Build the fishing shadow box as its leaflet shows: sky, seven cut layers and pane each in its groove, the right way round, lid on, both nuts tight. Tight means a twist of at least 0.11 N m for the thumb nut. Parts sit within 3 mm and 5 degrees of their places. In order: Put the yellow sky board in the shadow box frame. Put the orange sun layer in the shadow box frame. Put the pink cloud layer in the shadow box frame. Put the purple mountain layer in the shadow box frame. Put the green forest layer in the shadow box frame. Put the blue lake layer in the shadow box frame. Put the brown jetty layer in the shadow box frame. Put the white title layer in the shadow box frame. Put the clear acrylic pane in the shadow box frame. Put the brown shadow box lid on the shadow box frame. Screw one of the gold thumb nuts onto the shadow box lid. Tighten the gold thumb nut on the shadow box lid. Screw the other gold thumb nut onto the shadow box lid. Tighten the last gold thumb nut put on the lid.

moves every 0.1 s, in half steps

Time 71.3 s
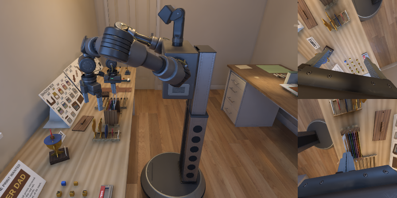C528 R442642541500600500400500496001e451547596 L433617454500600500576499435110e475533411

R501518502
R500516500
R500510500
hold
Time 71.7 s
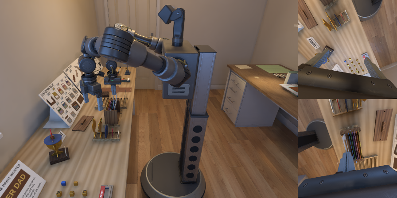C528 R442645541500600500400500496001e450549596 L433617454500600500576499435110e475533411

hold
hold
R500530500
R500562500
R501588502
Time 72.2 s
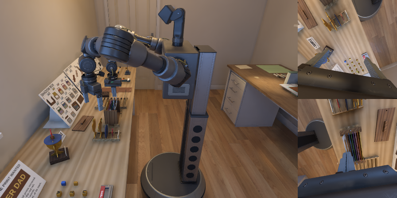C528 R442650541500600500400500496001e449553595 L433617454500600500576500435110e475533411

R500590500
R500578500
R502558499
R502536501
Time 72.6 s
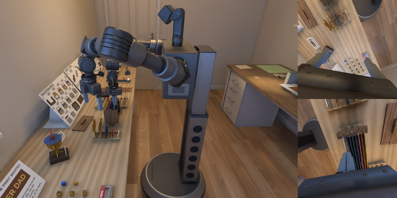C528 R442666541500600500400500496001e447565593 L433617454500600500576499435110e475533411

R502520499498500501515
R500508500498500501509
hold
hold
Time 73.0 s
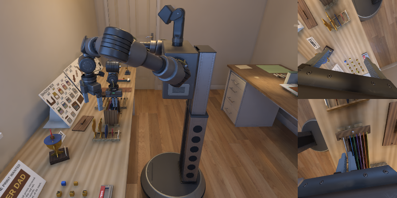C528 R442668541500600499400500496010e446567594 L433617454500600500576499435110e475533411

hold
hold
hold
hold
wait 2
